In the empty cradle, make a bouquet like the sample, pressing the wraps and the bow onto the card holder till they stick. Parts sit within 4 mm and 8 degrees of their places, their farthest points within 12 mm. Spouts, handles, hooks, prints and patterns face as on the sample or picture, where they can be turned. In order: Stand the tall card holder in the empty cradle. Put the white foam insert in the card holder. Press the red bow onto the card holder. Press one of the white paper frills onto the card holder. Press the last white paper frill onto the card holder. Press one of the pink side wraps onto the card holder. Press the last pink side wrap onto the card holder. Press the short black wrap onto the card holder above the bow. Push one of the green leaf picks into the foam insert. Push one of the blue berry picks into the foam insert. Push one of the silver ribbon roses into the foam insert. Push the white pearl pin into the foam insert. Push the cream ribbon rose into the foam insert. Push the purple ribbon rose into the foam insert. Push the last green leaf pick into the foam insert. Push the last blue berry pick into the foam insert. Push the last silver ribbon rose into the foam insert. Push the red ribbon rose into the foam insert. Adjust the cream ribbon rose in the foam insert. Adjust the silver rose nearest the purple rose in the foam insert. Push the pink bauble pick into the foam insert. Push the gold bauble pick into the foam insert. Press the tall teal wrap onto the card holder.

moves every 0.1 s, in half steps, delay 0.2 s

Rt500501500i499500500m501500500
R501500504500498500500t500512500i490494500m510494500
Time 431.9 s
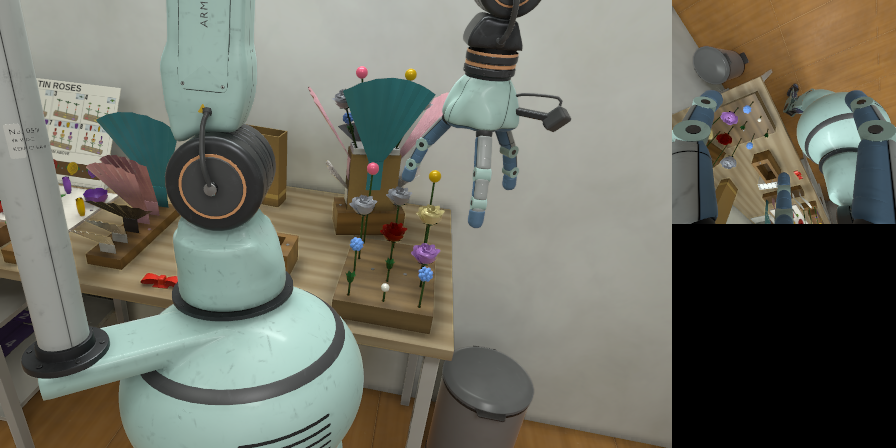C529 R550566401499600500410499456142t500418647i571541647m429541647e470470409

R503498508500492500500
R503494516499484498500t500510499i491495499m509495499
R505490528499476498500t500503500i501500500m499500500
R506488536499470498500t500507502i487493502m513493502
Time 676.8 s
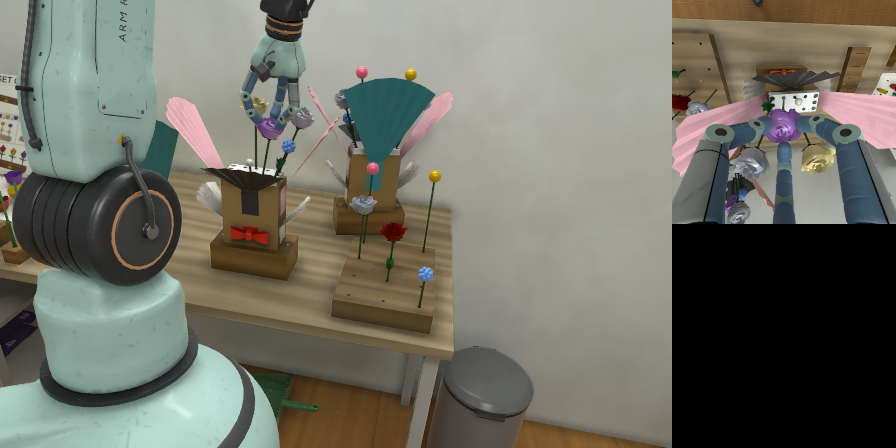C529 R478567472486598515427479565030t500477647i520512646m480512646e450473390

R495528503
R496524504
R497520504t500499500
R498514501500496500500i498499499
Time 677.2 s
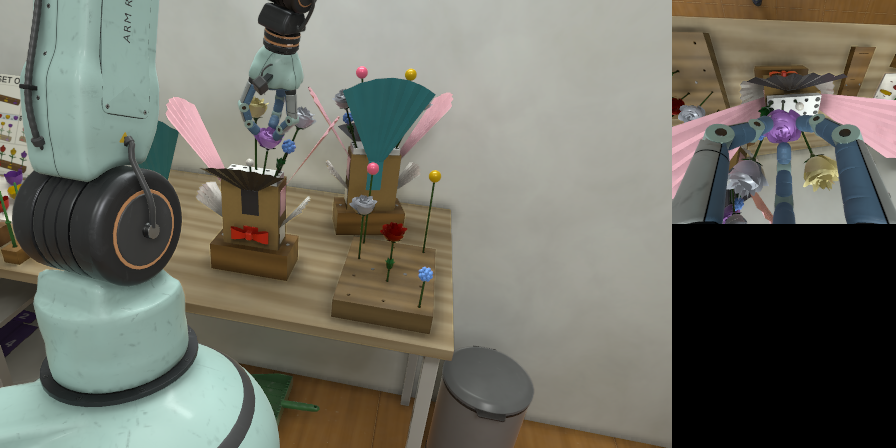C529 R477572472485598515427479565031t500477647i521512647m480512646e451474392

R500510500i498498499
R500510500502496499500m501499500
Rm501499501
R498506501500498500500
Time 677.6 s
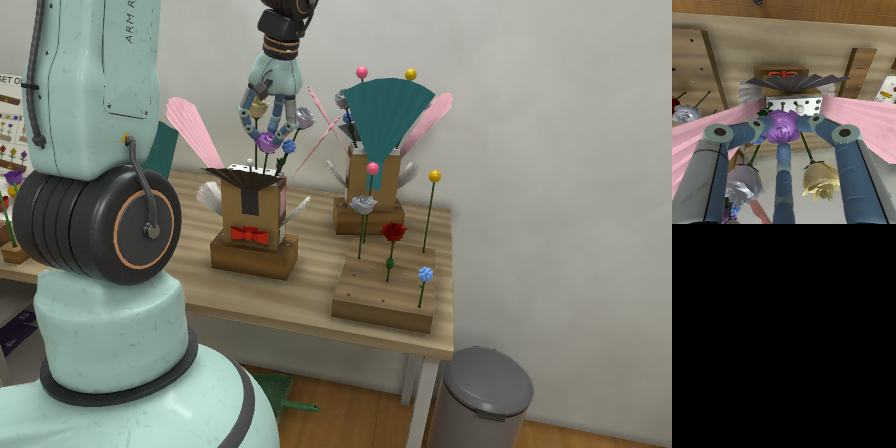C529 R477574473485598515426479564031t500477646i520512647m479512646e451474393

hold
R500506500500498500500m502500500
hold
hold
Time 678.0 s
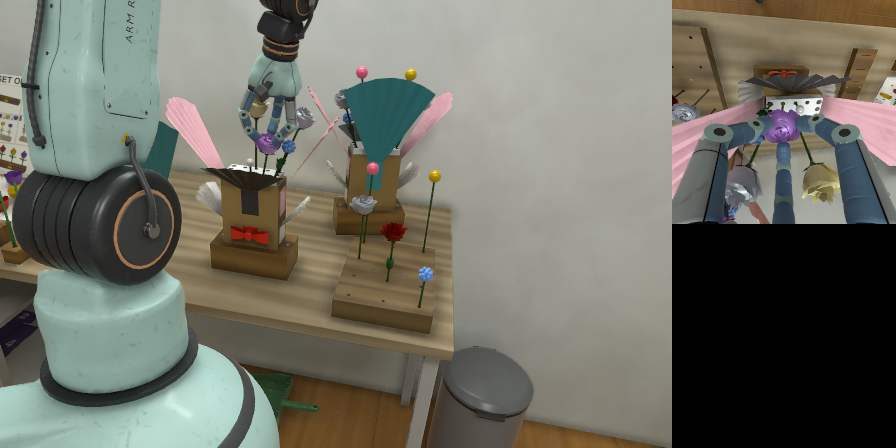C529 R477574473485598516425479562031t500476646i520512647m479511647e451474393

Rt500501500i498499499
Rt500501501m502499499
hold
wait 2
Ri498499500m502499499
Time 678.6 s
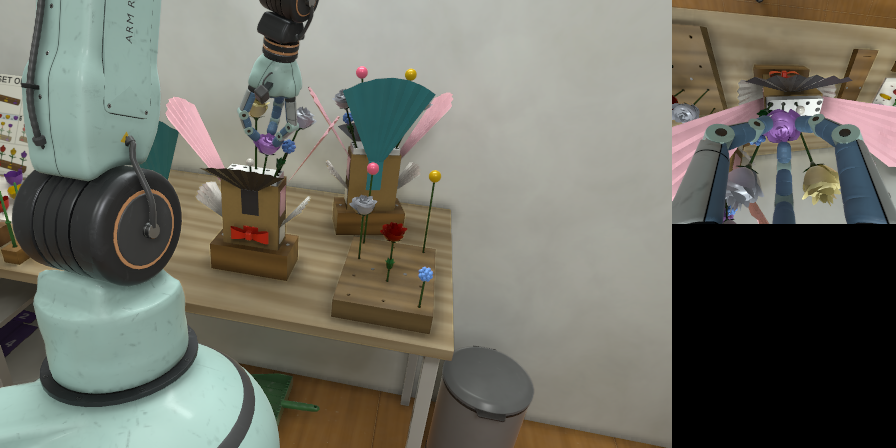C529 R477575473485598516424478562030t500477647i520511646m480512647e451474393

hold
Rt500500499
hold
R500506500
R500508500
Rm501499499
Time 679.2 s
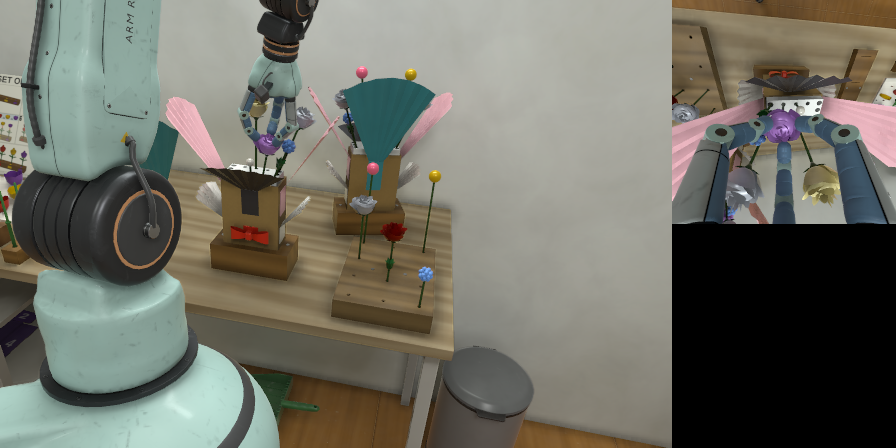C529 R477575473485598516424478562030t500477647i520511647m480512647e451474393

hold
hold
Ri499499500
hold
hold
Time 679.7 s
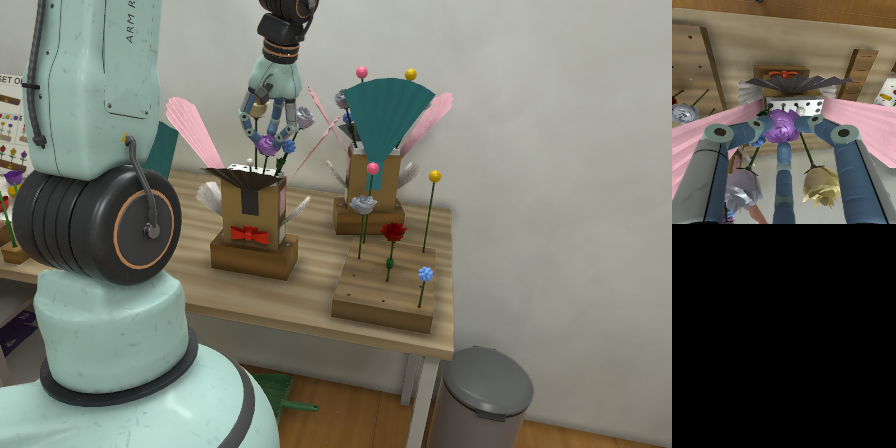C529 R477575473485598516424478562030t500477646i519511647m480512646e451475394

R499504503
R499506503
hold
R500506500i500499500
Rt500501501
hold
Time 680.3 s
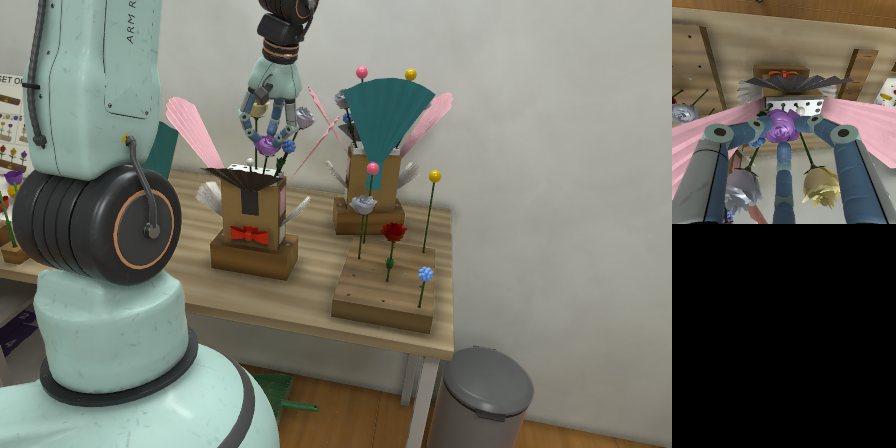C529 R477575473485598516424478562029t500477646i519511647m480512646e451475394

hold
R502492499t500499500i501500500m501499500
R503480496
R506468490499498498500i501501500m500500501
R513464482499496498500
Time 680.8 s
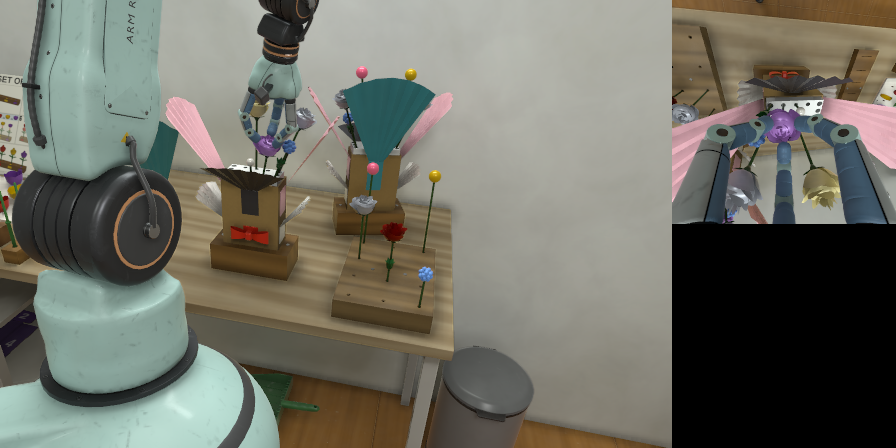C529 R477575473485598516424479562029t500477647i520511647m481511646e451475393

R525480469498490496500m499501500
R536504455498482492500
R547528438496474488500
R553542428494470488500
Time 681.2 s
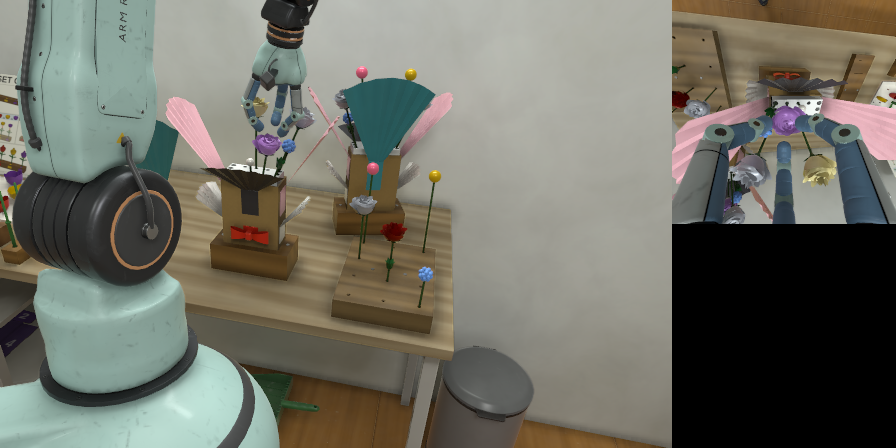C529 R480569469486598515422480559030t500476647i521511647m480511647e450473390

R553552428495470489500
R551558429493470490500
R553564433494472492500
R554566439495476494500
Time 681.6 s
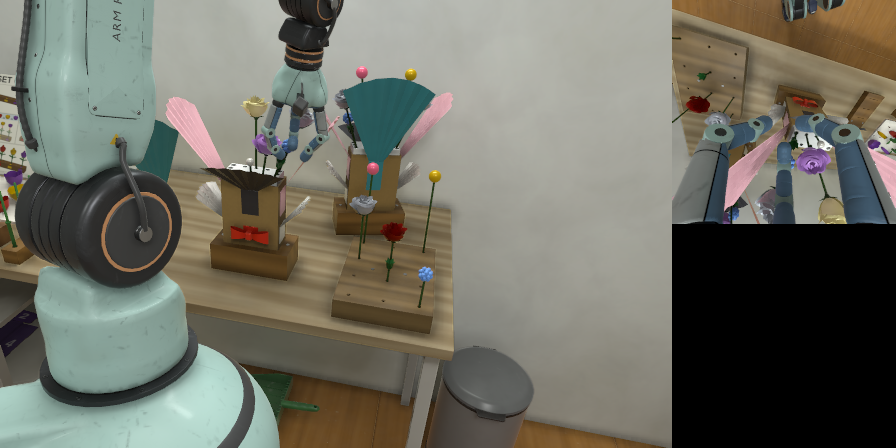C529 R491577454491599510410488541031t500476647i521512647m480512646e451473387

R559572448496482496500
R562572459496488497500
R568576470497492499500
R570576483
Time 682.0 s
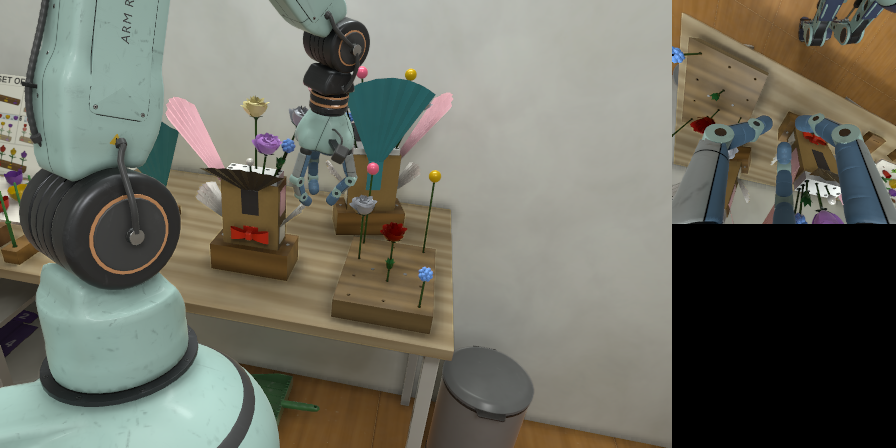C529 R501590442493600505404492526031t500476647i521512647m480512646e457474391

R574574496
R575570511499498498500
R574558530498494496500
R570548550499488494500
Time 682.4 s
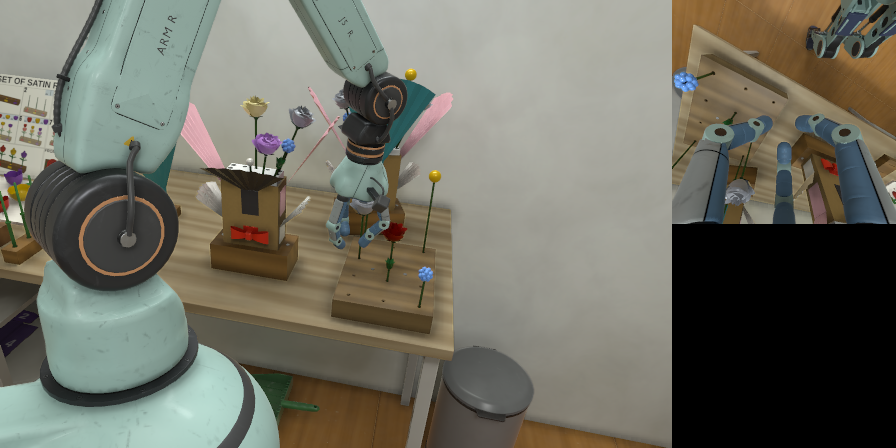C529 R518608436493600504403492521031t500476647i521512647m480512646e474482401

R558534565498484492500
R545524571495482491500
R530520563498484492500
R518524549499488494500
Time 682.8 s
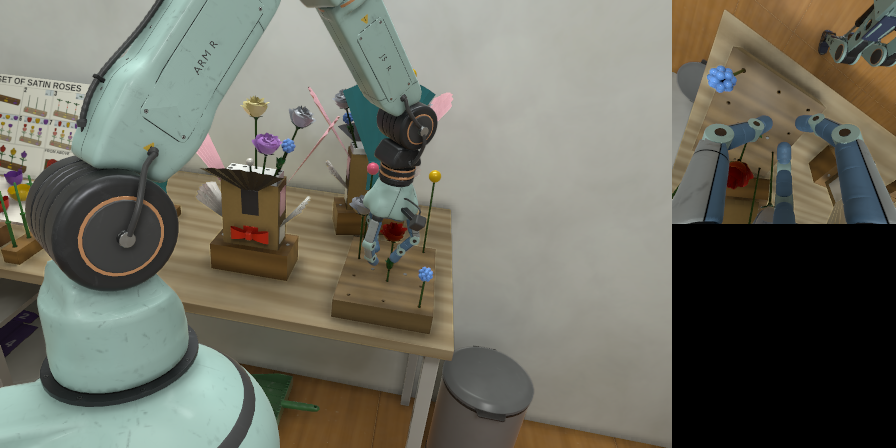C529 R533619446495600501401495513031t500476647i521512647m480512646e487493411

R509532527500494496500
R503540510
R498536501
R500526500
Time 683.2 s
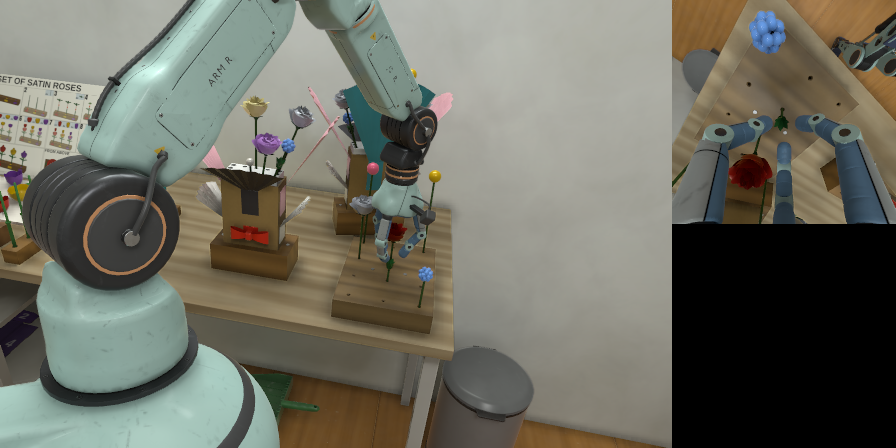C529 R538624456499600499400499504031t500476647i521512647m480512646e490501418

R500512500
hold
R499500498
hold
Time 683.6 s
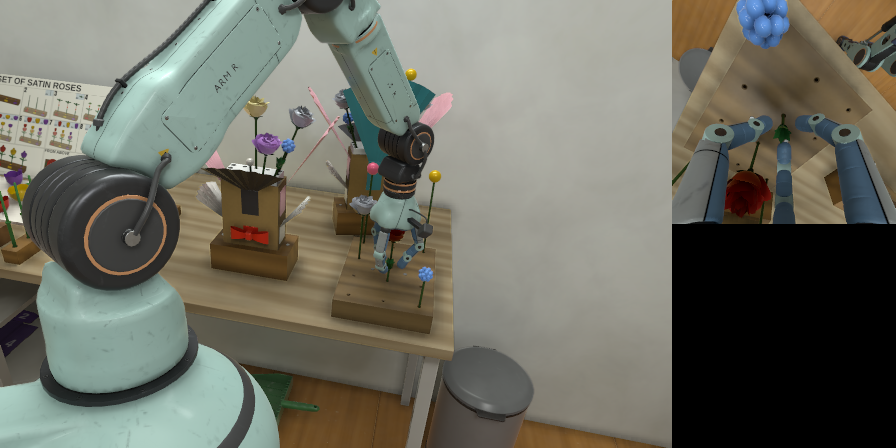C529 R538631456500600499400500504031t500476647i521512647m480512646e492504420

hold
hold
Rt500512500i490494500m510494500
Rt500504499i496498499m503498499
Rt500504500i496498500m503498500
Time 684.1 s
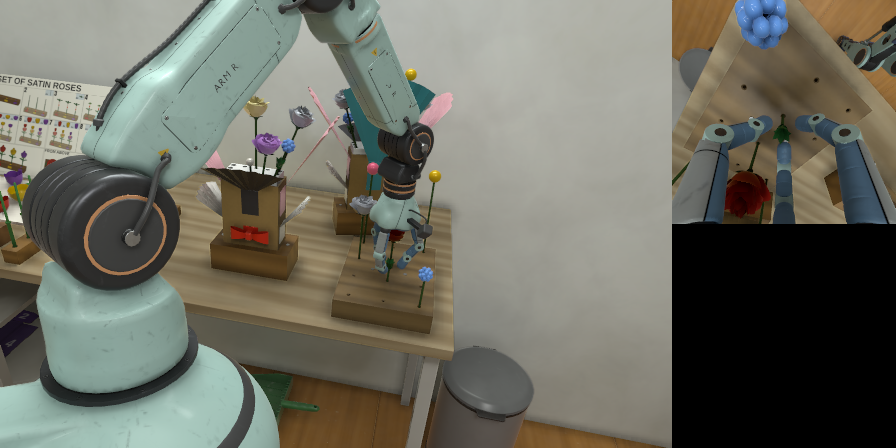C529 R538631456500600500400500504031t500476647i521512647m480512646e492504420

Rt500505500i495497500m504497500
Rt500505500i496498500m503498501
Rt500505500i496498500m504498500
Rt500503498i496498498m503498498
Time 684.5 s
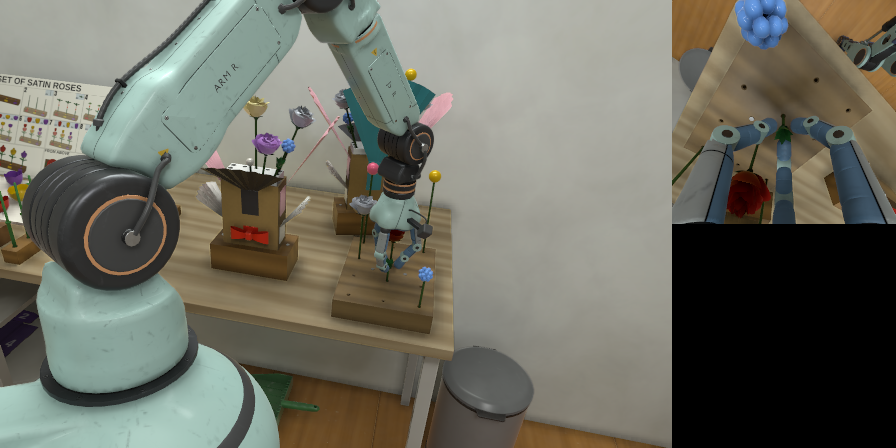C529 R538631456500600500400500504018t500483647i515508647m485509646e492504420

Rt500507496i491495495m508495495
Rt500511494i487492492m512493493
Rm512494493
hold
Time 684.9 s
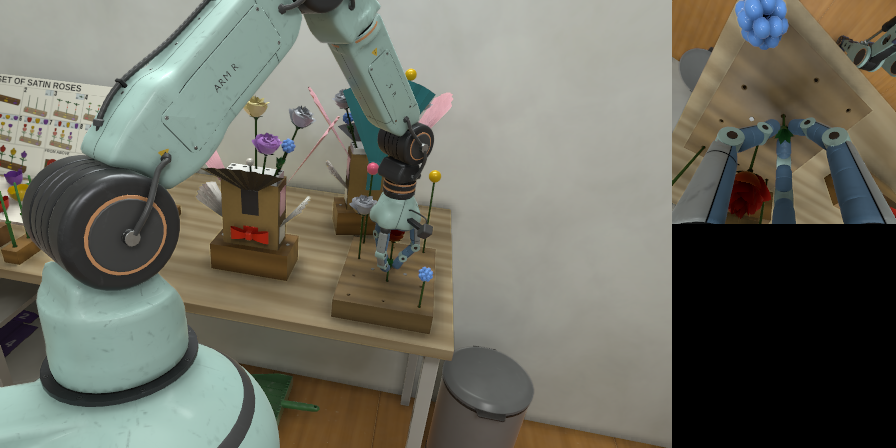C529 R538631456500600500400500504012t500486647i512507647m488507646e492504420

hold
R500488500i488492493
R500472500
R500456500
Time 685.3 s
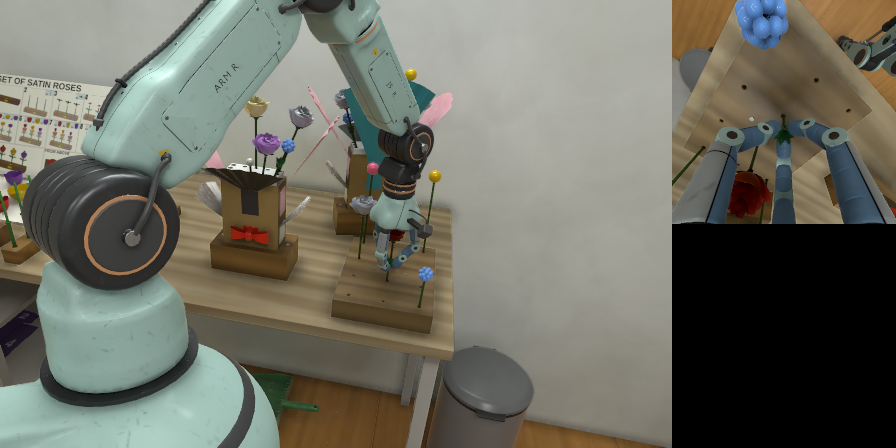C529 R538631456500600500400500504010t500487646i511507646m488506646e492504420

R499442498
R495432494
R488426486499500498500
R478418475500500496500
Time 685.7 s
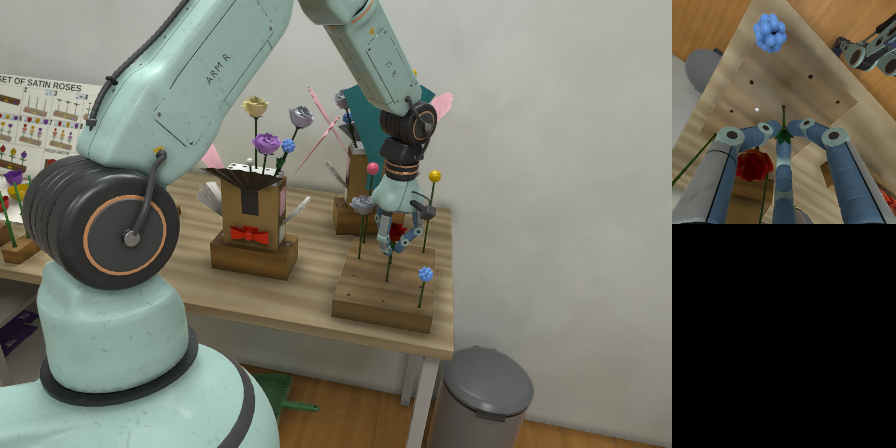C529 R538620456500600500400500504010t500487646i511507646m488506646e489499417

R468410467500502496500
R459412467500502496500
R451416469500502496500
R439420473500502496500
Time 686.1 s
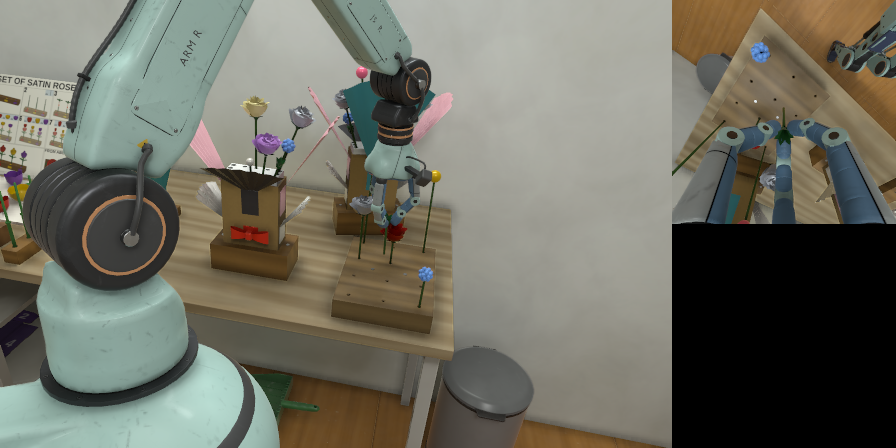C529 R534604451503600500400503504010t500487646i511507646m488506646e479487408

R431424479500504496500
R424432487
R418438497498502496500
R414446508498502496500
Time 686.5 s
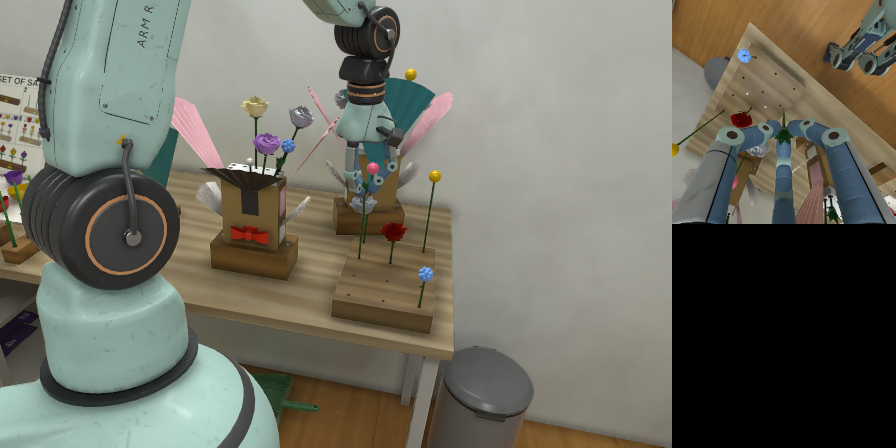C529 R519584445508600501401508507010t500487646i511507646m488506646e462477395

R410450517498502496500
R409458524498502496500
R407462529498502496500
R406468536498504496500
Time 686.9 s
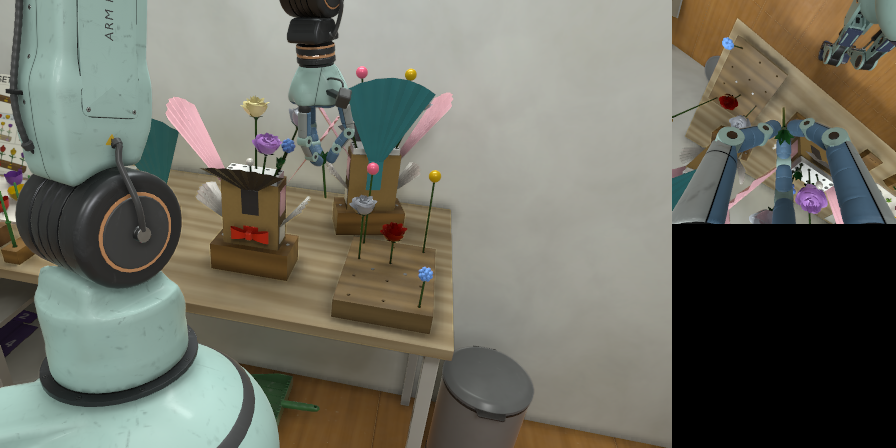C529 R500572447512599500401512508010t500487646i511507646m488506646e449472384

R407474543499506494500
R411484550500506491500i489491493
R411492559502506490500
R414504564504506489500
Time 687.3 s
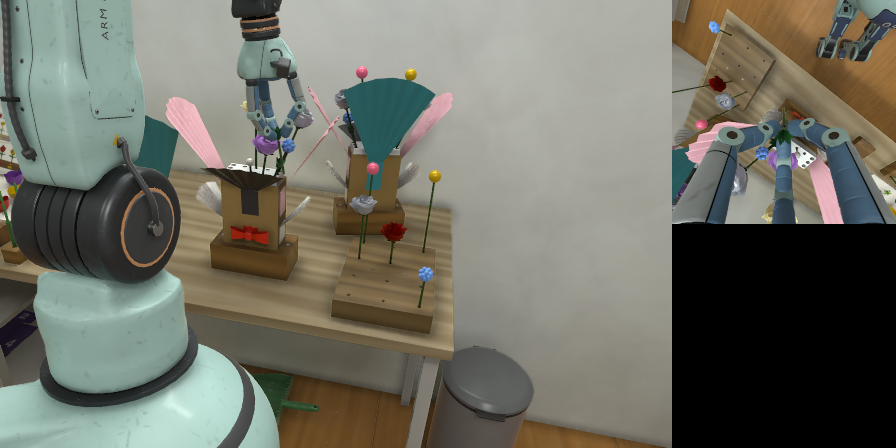C529 R480566455518598498402518511010t500487646i511507646m488506646e444471379

R418512564505508488500
R423522564505508488500
R431528559507506487500
R446534548506502490500
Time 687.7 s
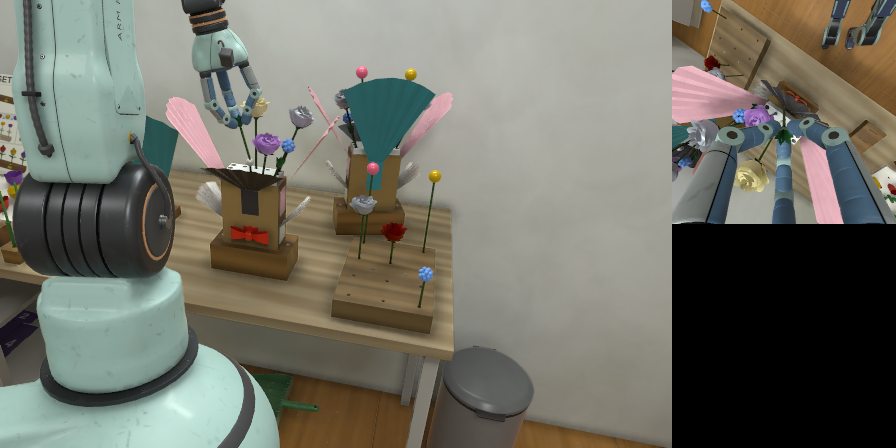C529 R462567468527596499405527517010t500487646i512506646m489507645e443473387

R464532532506502495500
R482526518505502497500
R494520510
R498514505
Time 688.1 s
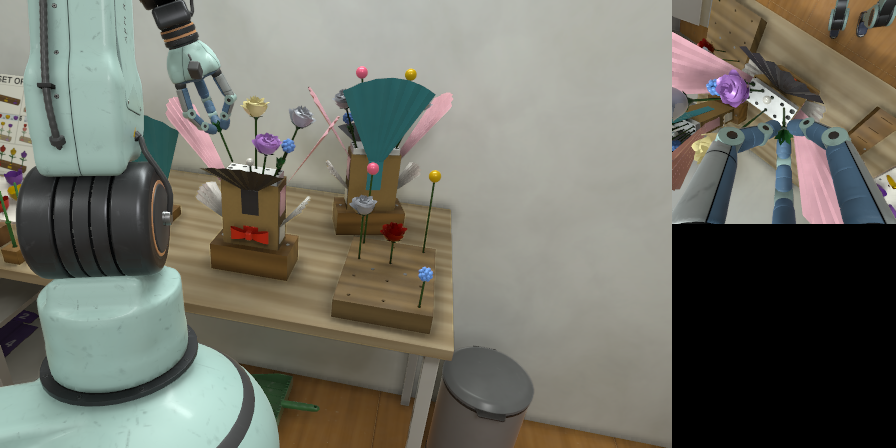C529 R452573477534594502408533521010t500487646i512506646m489507645e440476398

hold
R500502500
hold
hold
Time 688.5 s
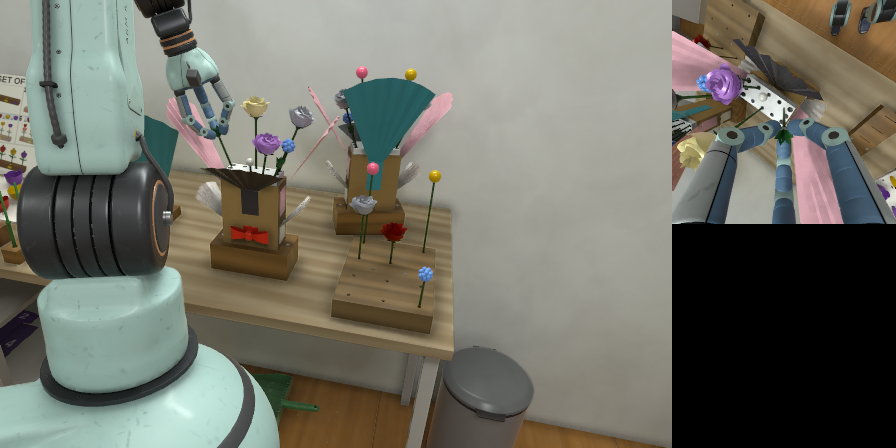C529 R451576479534594503408533521010t500487646i512506646m489507645e439477400

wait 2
R490506503
R480510505502498499500
R484510504
R496508500500500500500
R504508500t500510495m510494495
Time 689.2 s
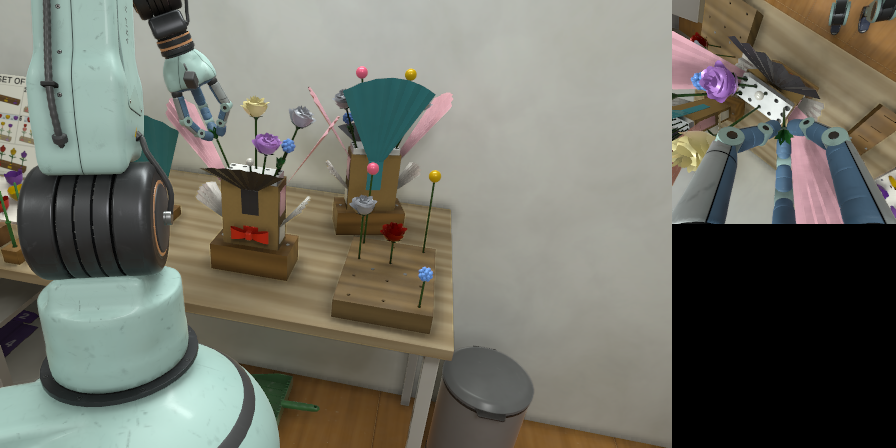C529 R450577479534594504408533521010t500487646i512506646m489507645e439478401

R505510502
R504512500
R504514500
R507518501i489496494m510494494
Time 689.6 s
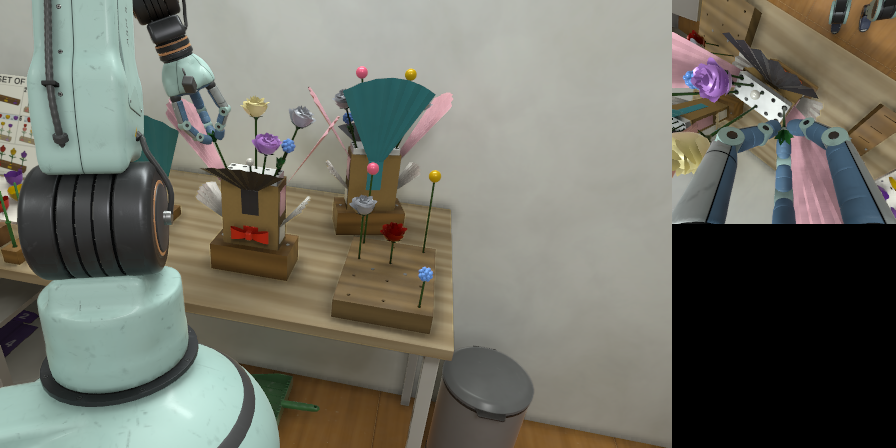C529 R449579479534594504408533521010t500487646i512506646m488506646e439478402

R510526502t500505498i491498496
R510530502
R510530502
R512530501i492498496
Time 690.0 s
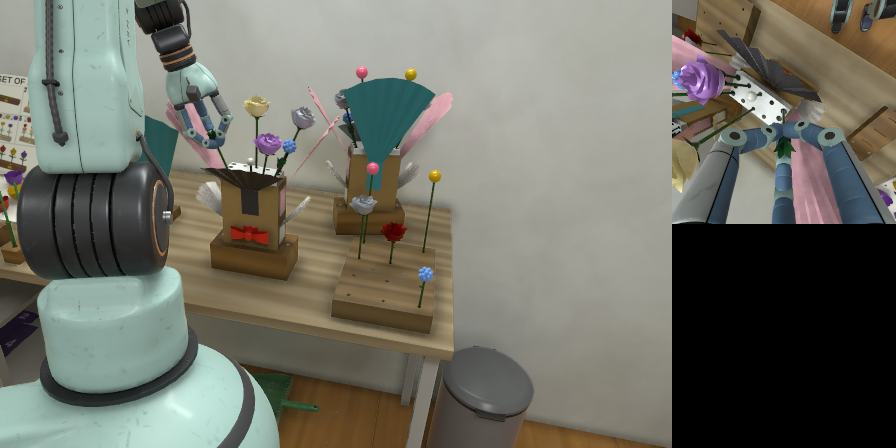C529 R451583480534594504408533521000t500493644i507502643m492504644e439479404

R512526501
R504514500t500494503i505504503m495504504
R500506500t500494503m495503504
R500502500i504503503
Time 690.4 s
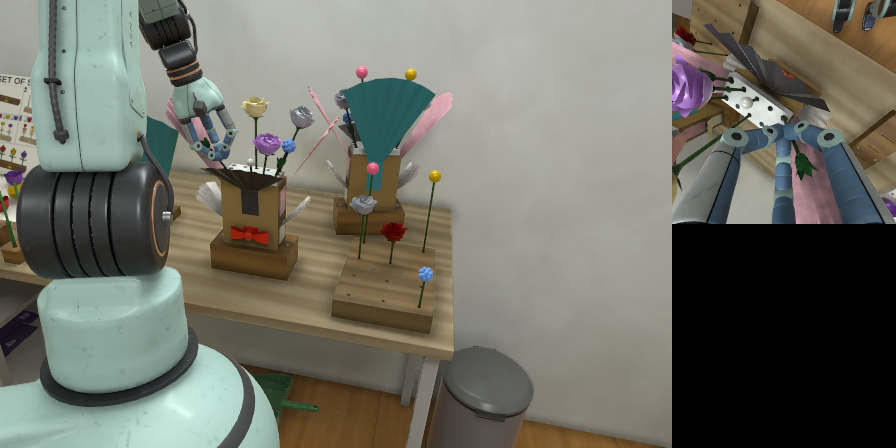C529 R453589480534594504408533521000t500494644i505502643m494503643e439481407

hold
hold
Rt500496500i503502500m497502500
hold
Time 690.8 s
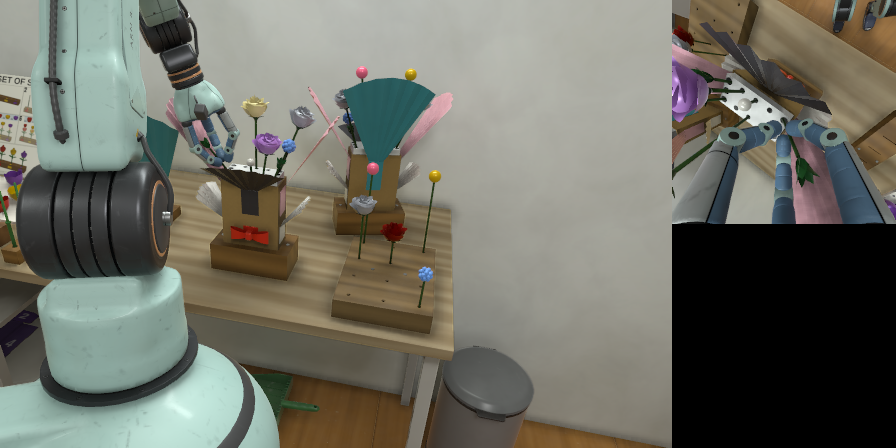C529 R453590480534594504408533521007t500488646i510506646m490505646e439481407

hold
hold
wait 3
R498500501501500502500
hold
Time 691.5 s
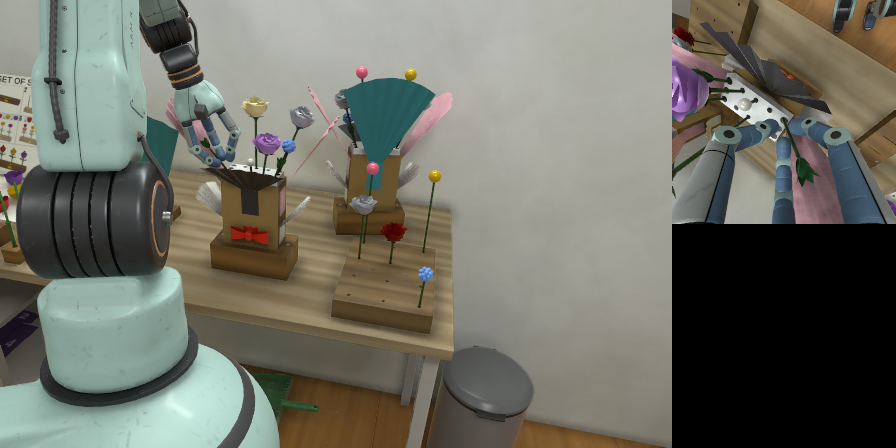C529 R453590480534594504408533521014t500484646i513508647m487507646e439481407

R498500501502500504500
R497500499500500504500
R497500499500500504500
hold
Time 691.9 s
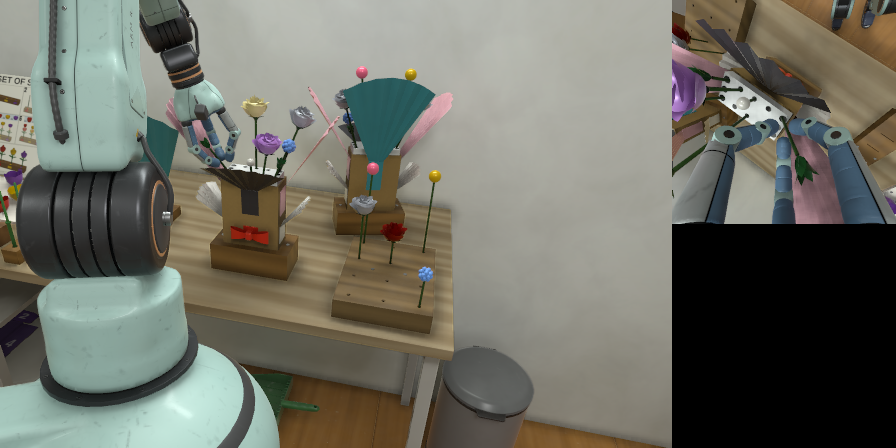C529 R453590480533594505407531521014t500484646i513508647m487507646e439480407

R498498501502500504500
R498498501500500504500
R497500499500500504500
hold
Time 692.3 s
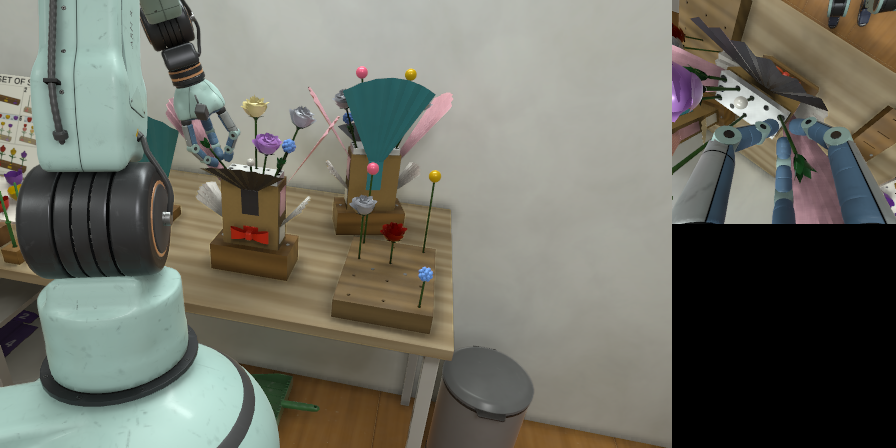C529 R452590480530595505406528521014t500484646i513508647m487507646e440480406

R498500501502500504500
R496500502500500504500
R497498499500500504500
R497500499502500504500
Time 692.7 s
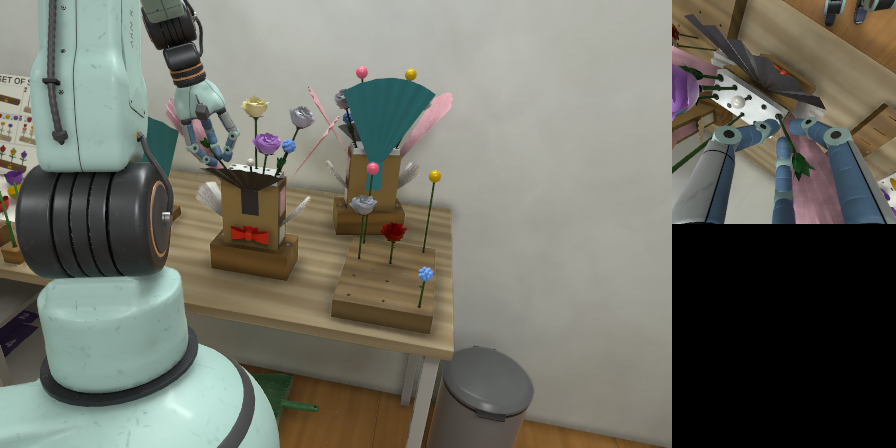C529 R452590480527596506406525521014t500484646i513508647m487507646e440480406

R497500499502500504500
R497500499500500504500
R498500501500500504500
R498498501
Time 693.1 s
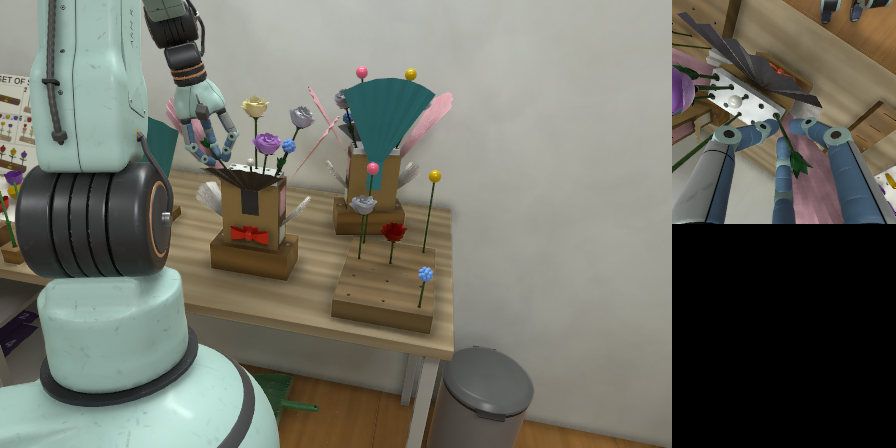C529 R451590480524597506405523521014t500484646i513508647m487507646e440480405

R498498501501500502500
R498500501502500504500
hold
R499500498
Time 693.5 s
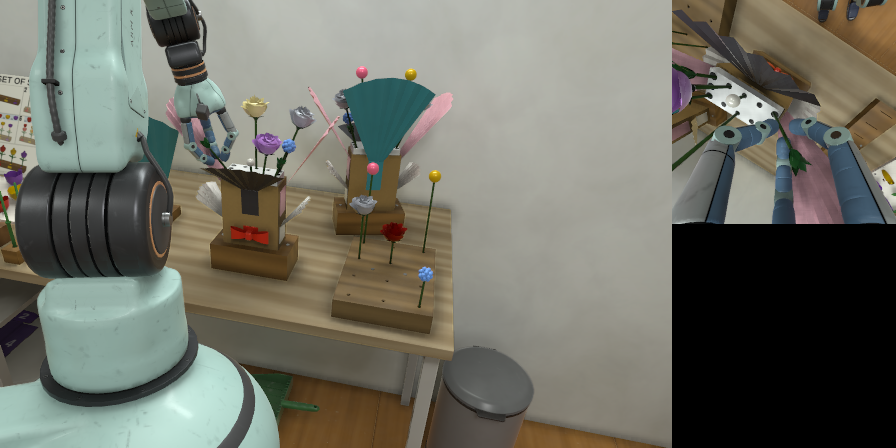C529 R450590480522597507404520521014t500484646i513508647m487507646e441479405

hold
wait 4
Rt500505500i496498500m504498500
hold
Rt500502500i498499500m502499500
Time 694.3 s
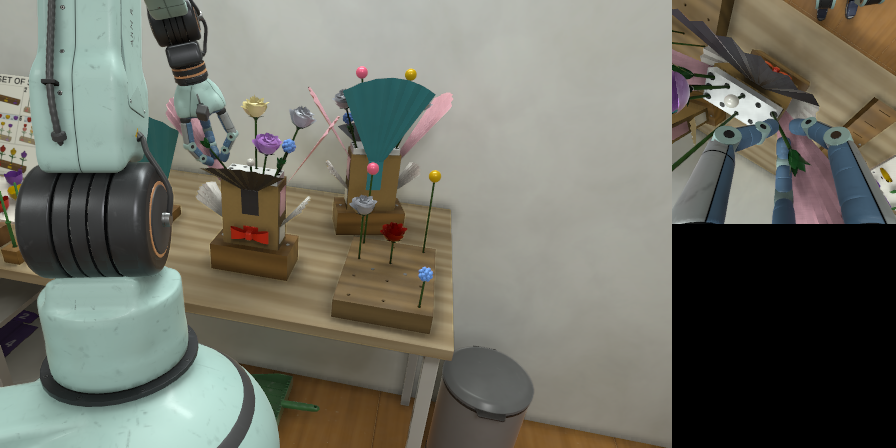C529 R450590480521597507404519522014t500484646i513508647m487507646e441479404

Rt500503499i495497498m505497498
Rt500507497i490494495m509495495
Rt500511495i486492492m514492492
Rt500508496i491495494m510495494
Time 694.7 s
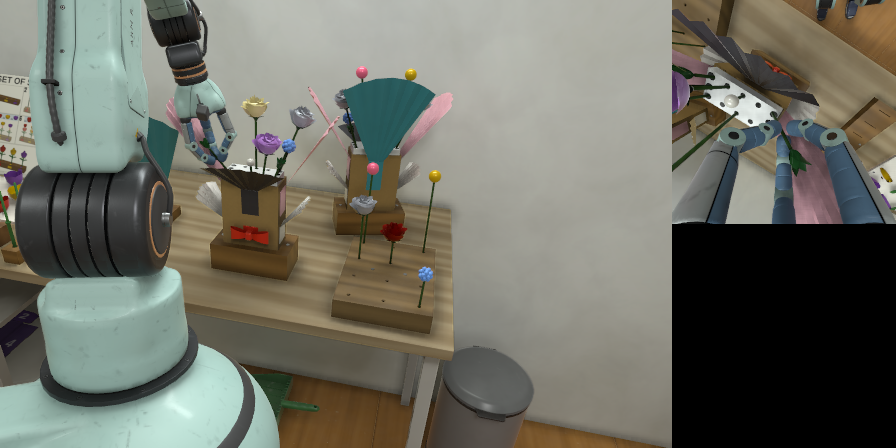C529 R450590480521597507404519522007t500488646i510506646m490505646e441479404

Rt500504498i495497497m506497497
Rt500503499i496498498m505497498
R500498500499500498500t500502499i497498498m504497498
hold
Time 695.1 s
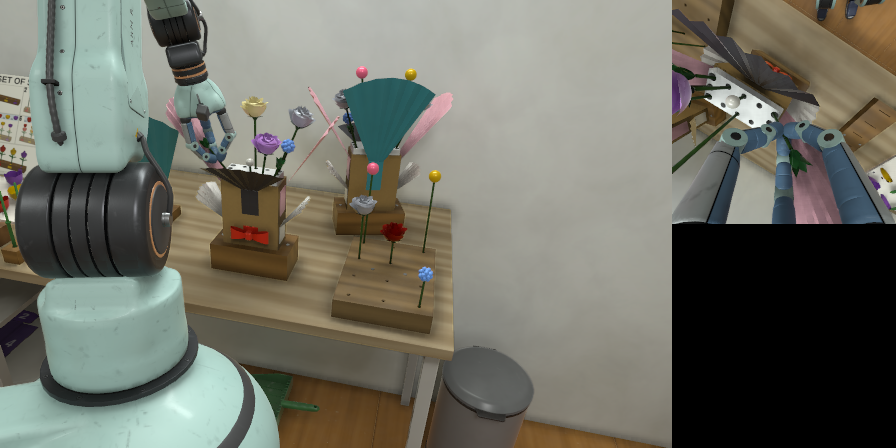C529 R450590480521597507404519522001t500491645i507504645m493504645e441479404

R503498501499500498500t500502499i498499499m503498498
R503498501498500496500t500501499
R502498499
R502498499498500496500m502499499
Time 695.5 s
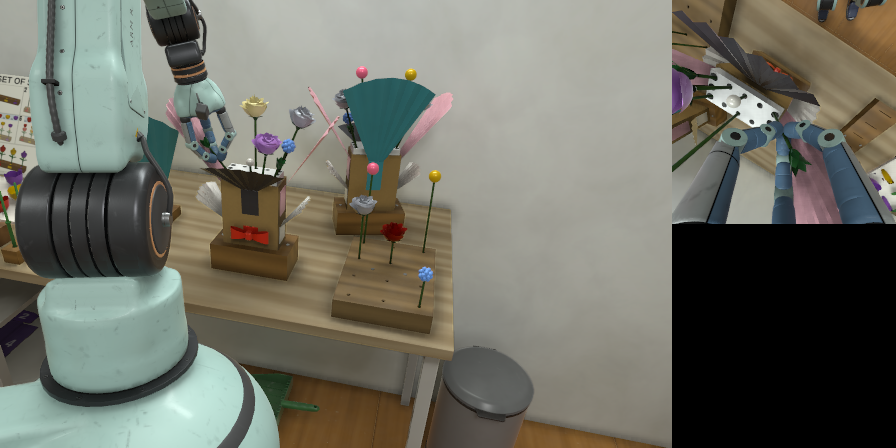C529 R450589480522597506405520522002t500490646i507504645m492504646e441479405

R502498499t500503499i497499498m503498498
R502498499501500497500t500504498i495498497m505497497
R502498499500498496500
R502498499
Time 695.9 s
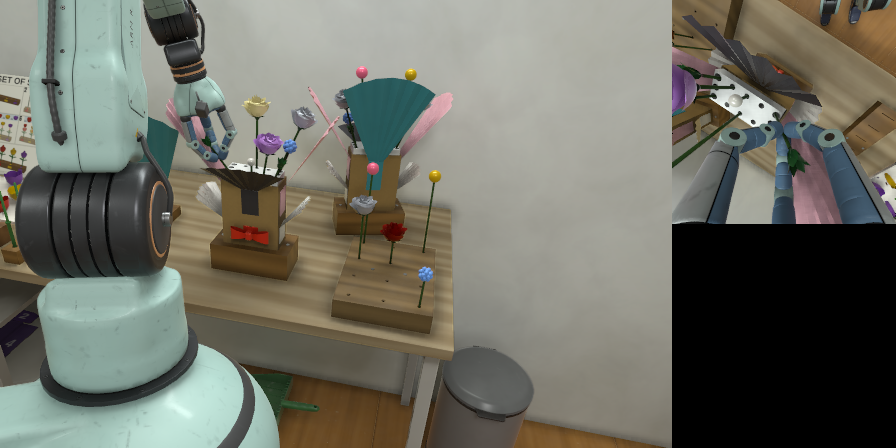C529 R451589480525597505405523521002t500490646i507504645m492504646e440479405

R502498499498500496500i495497498m506497497
R504496498i495497497
R502498499500500496500t500504498m506496496
R502498499
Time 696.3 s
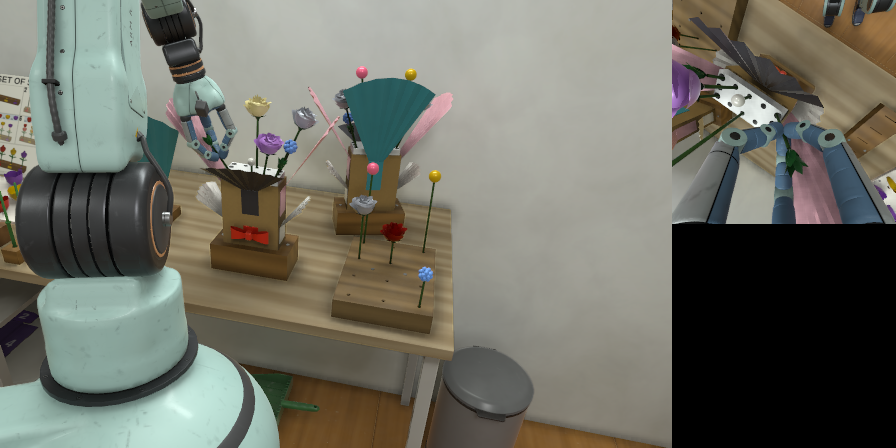C529 R451588480527596505406526521001t500491645i507504645m492504645e440479405

R502498499498500496500t500503499m506497497
R504496498498500496500
Rt500504498m506497497
R502498499501500497500
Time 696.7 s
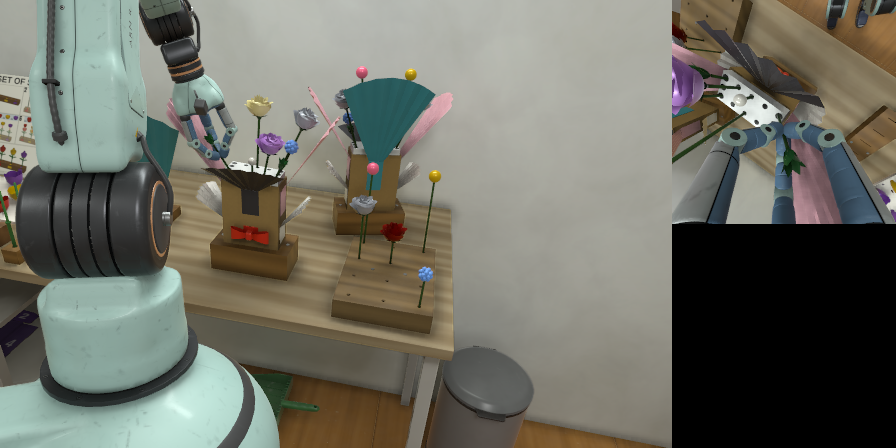C529 R452588480530595504406529520001t500491645i507504645m492504645e440479405

R502498499500500496500
R502498499498500496500t500503499i496498498m505498497
hold
R502498499499500498500
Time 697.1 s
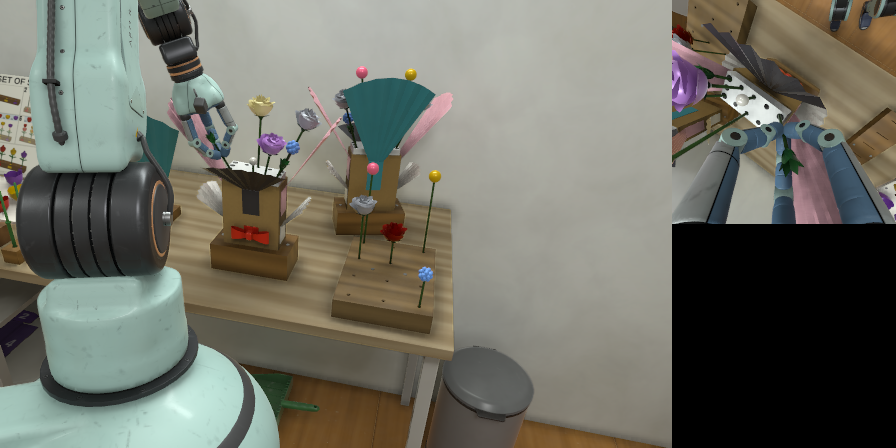C529 R453587479532595504407531520001t500491645i507504645m492504645e439479405

hold
Rt500502499m504498498
Ri497499499
Rm503499499
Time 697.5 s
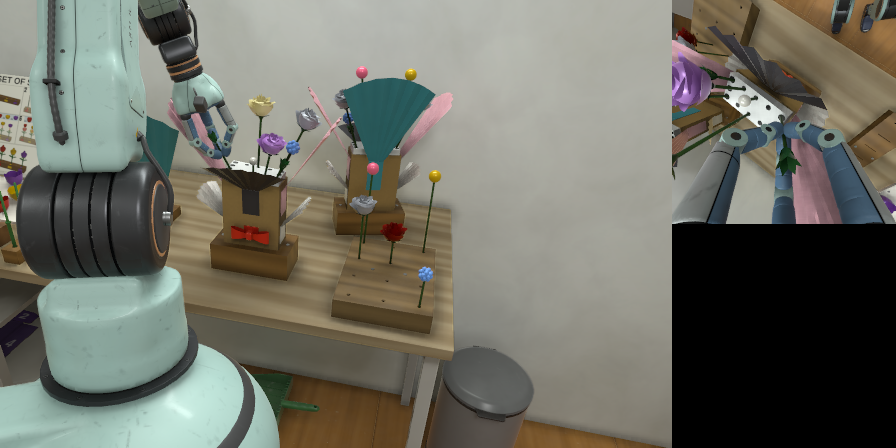C529 R453587479534594503408532520001t500491646i507504645m493504645e439480405

hold
Rt500501499
Ri498499498
Ri498499499m502499499
Rm503499499
Rt500503499i496498498m505497497
Ri495497497
R500502500m506497497
R501504502m505498498
R503506501i496498498m504498498
R503508501t500502499
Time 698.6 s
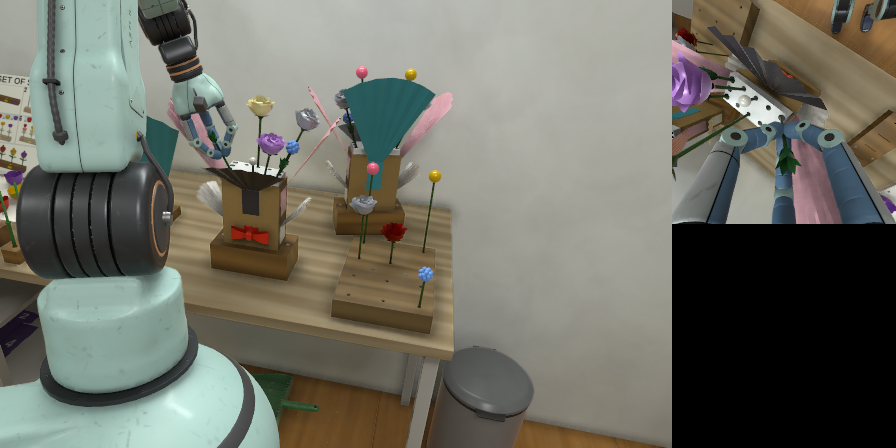C529 R453587479534594504408532520001t500491646i507504645m493504645e439480405

R502510499i497499499m503498498
R504510498t500501499
R504510500
R504510503t500502499i497498498m504498498
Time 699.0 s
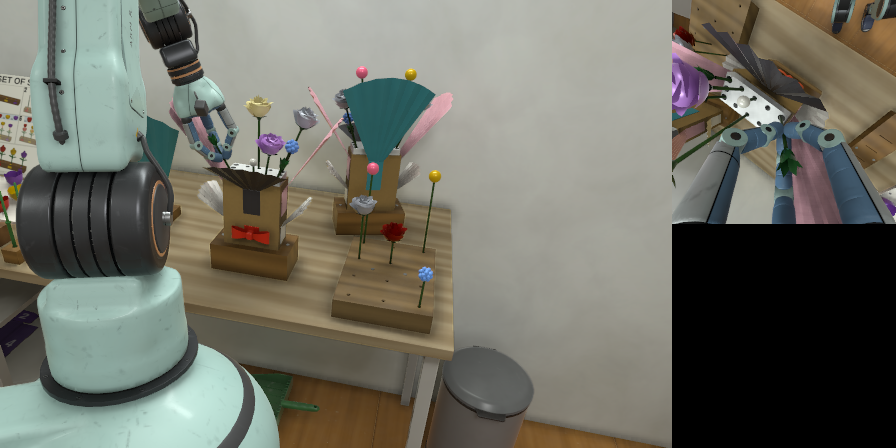C529 R453589479534594504408532520001t500491645i507504645m493504645e439480406

R503512501502500499500t500504498i494496497m506497497
R504510500t500506497i493495495m507495496
R504508500i493495495m507495496
R504508500
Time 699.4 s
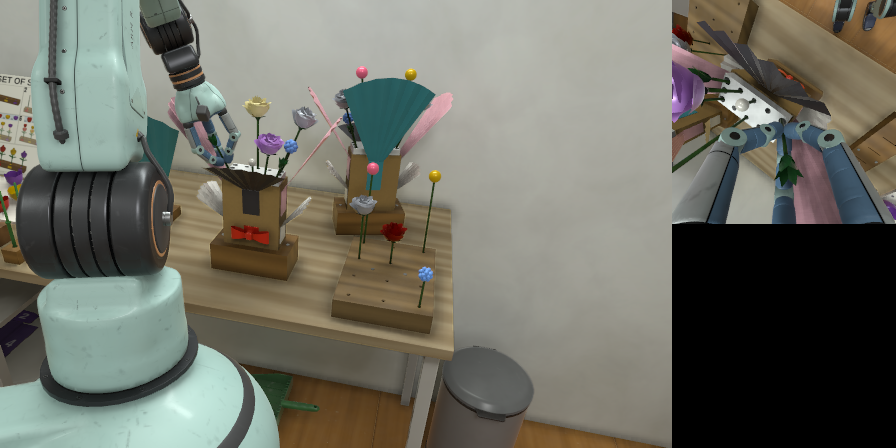C529 R454591480534594504408532520001t500491645i506505645m493504645e439481407

R503508501t500507497i494495496
Rt500508496m508494495
Ri493494496m509494494
hold
